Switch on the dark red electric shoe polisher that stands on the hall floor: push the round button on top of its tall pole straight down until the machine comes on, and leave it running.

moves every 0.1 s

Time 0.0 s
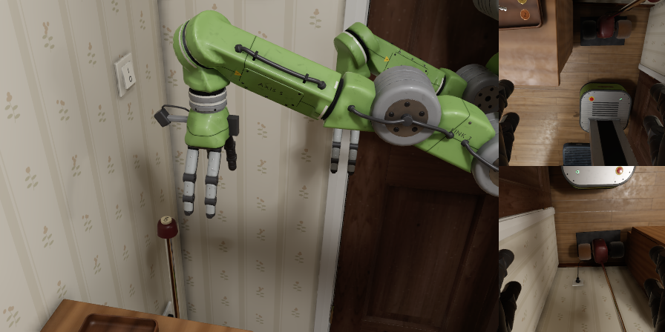C531 R551641496500600500479500402126t518426647i518574647m482574647r482426647e623605502 L479618428500600500523500597126t518574647i518426647m482426647r482574647e553575415

R501499500 L501499500
Lt500492503i500504502m500504502r500496502
Lt500463510i500514506m500514506r500486506
Lt500431507i500537510m500537510r500463510
Lt500408489i500558508m500558508r500442507
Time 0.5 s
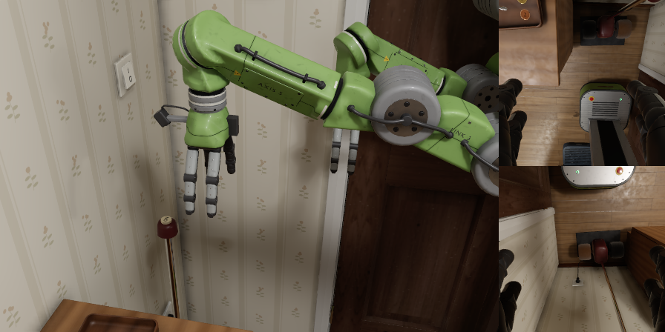C531 R551640496500600500479500402126t518426647i518574647m482574647r482426647e623605502 L479618428500600500522500597086t518541656i518438652m482438652r482562652e553574415

Lt500421477i500547504m500547504r500453504
Lt500453478i500529500m500529500
Lt500479486r500490500
Lt499485489i500518498m500509498r500491498
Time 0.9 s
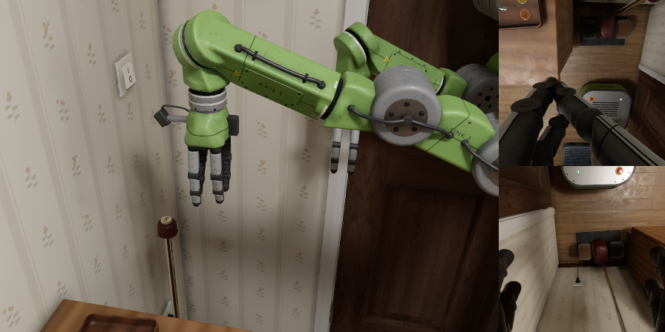C531 R551640496500600500479500402126t518426647i518574647m482574647r482426647e623605502 L479618428500600500522500597000t518477644i518468658m482484656r482516656e553574415

Lt495495495i500526490m500511491r500489491
Lt489510501i500526474m500509474r500490473
Lt484521502i500519456m500504459r500497459
Lt487521502i500514457m500495461r500505461
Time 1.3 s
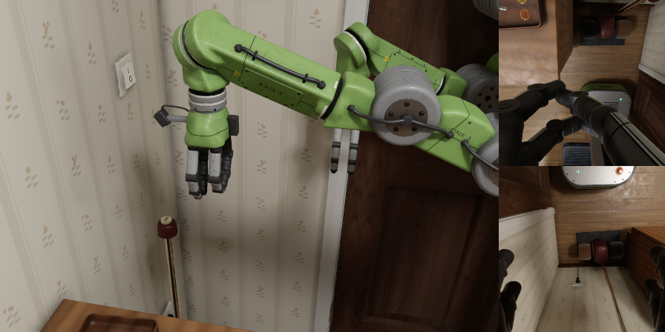C531 R551640496500600500479500402126t518426647i518574647m482574647r482426647e623605502 L479618428500600500522500597000t507486644i518482641m482494635r482506635e553574415

Lt495512501
Lt497507500i500496492m500497491r500503491
Li500498497m500498496r500502497
Li500500498m500499498r500501498
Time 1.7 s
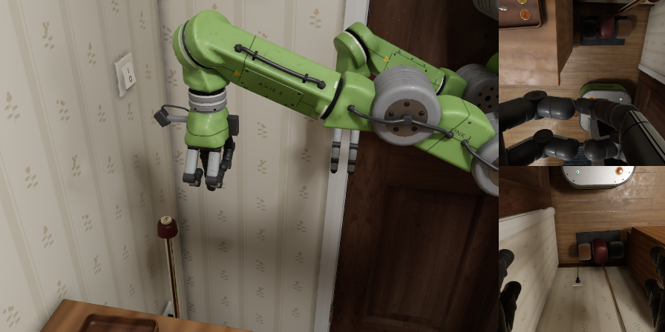C531 R551640496500600500479500402126t518426647i518574647m482574647r482426647e623605502 L479618428500600500522500597000t501501646i518487612m482490610r482510610e553574415

L499503504500500502500t499500500i500501497
L496509511501500505500t500498500
L491517521502499509500i500501499
L486525529502499513500t500498500i500501499
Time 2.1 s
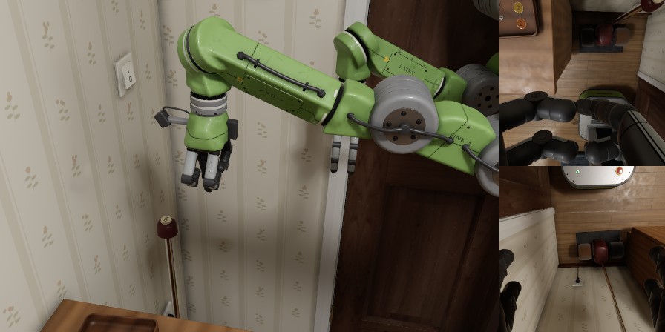C531 R551640496500600500479500402126t518426647i518574647m482574647r482426647e623605502 L476622432493600502522500598000t500500646i518488609m482489608r482511608e553580417

L484529532503499515500t500500501
L484531533503499516500
R501500500 L484531533503499516500
L484532533504499516500
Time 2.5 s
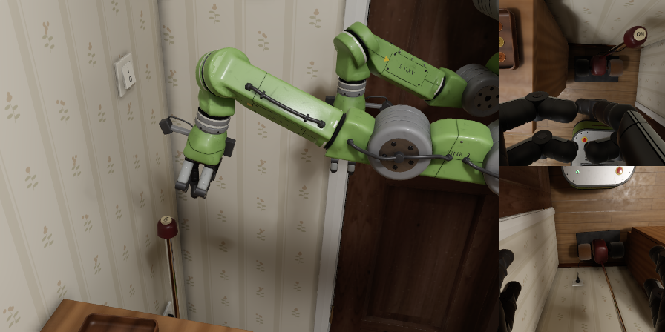C531 R551640496500600500479500402126t518426647i518574647m482574647r482426647e623605502 L468635446473596504520501598000t500500647i518489608m482489608r482511608e557595422

L484532533504499516500
L484532532503499516500
L483532532503499517500
L483533532504499517500
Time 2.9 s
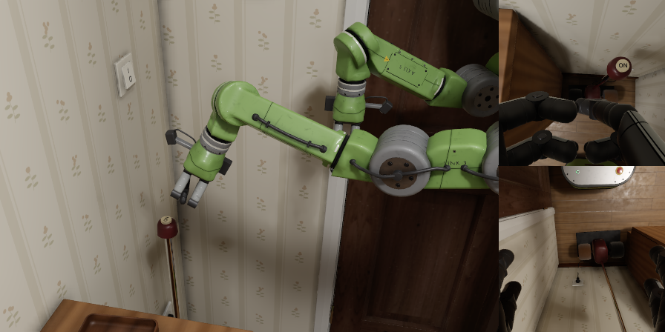C531 R551640496500600500479500402126t518426647i518574647m482574647r482426647e623605502 L460649460453588508518501598000t500500647i518489608m482489608r482511608e560605426

L484533532504499517500
L484533532504499517500
L485531530503500515500
L487527527502500511500
